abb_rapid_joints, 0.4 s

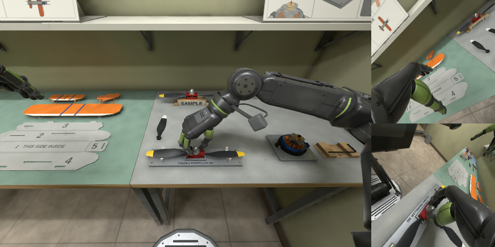R joints 98 40 -84 114 117 -65 -31, 352 -32 56, 1 0 -100, -23 97 -1, 18, tips 14 31 124, 24 64 125, 6 64 125, -10 41 56, -22 41 51. L joints 119 84 -66 119 97 -105 36, 334 369 219, 0 0 -100, -100 0 0, 96, tips 15 12 123, 21 -106 124, 4 -106 125, -13 -107 122, -28 -104 102. Torso joints 268. Base. Head 0 43. Camera 103 1 392, 73 0 -68, 0 -100 0
T_ROB_R: MoveAbsJ [97.6,39.6,-84.4,113.9,117.3,-64.7,-31.4], vmax, fine, tool0;
T_ROB_R: g_MoveTo 18.1;
T_ROB_R: Set_thumb [14.4,30.5,124.0];
T_ROB_R: Set_index [23.9,63.5,125.3];
T_ROB_R: Set_middle [6.2,63.7,124.6];
T_ROB_R: Set_ring [-10.1,41.3,56.5];
T_ROB_R: Set_little [-21.7,41.2,51.4];
T_ROB_L: MoveAbsJ [119.2,83.7,-66.1,118.8,97.2,-104.6,35.8], vmax, fine, tool0;
T_ROB_L: g_MoveTo 96.0;
T_ROB_L: Set_thumb [15.1,12.0,123.1];
T_ROB_L: Set_index [21.1,-105.7,124.2];
T_ROB_L: Set_middle [4.0,-106.2,125.3];
T_ROB_L: Set_ring [-12.5,-106.9,121.5];
T_ROB_L: Set_little [-28.1,-104.4,102.2];
Set_torso [268.2];
Set_base [0.0,0.0,0.0];
Set_head [-0.1,43.0];

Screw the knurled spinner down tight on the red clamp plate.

T_ROB_R: MoveAbsJ [109.9,43.4,-95.5,129.1,90.0,-53.4,26.7], vmax, fine, tool0;
T_ROB_R: g_MoveTo 3.2;
T_ROB_R: Set_thumb [15.7,42.6,120.7];
T_ROB_R: Set_index [23.2,59.5,124.4];
T_ROB_R: Set_middle [6.2,57.8,123.5];
T_ROB_R: Set_ring [-10.6,43.0,55.7];
T_ROB_R: Set_little [-21.4,41.2,51.2];
T_ROB_L: MoveAbsJ [119.2,83.7,-66.2,118.8,97.2,-104.6,35.9], vmax, fine, tool0;
Set_base [-0.2,0.0,0.0];
Set_head [-0.2,43.0];
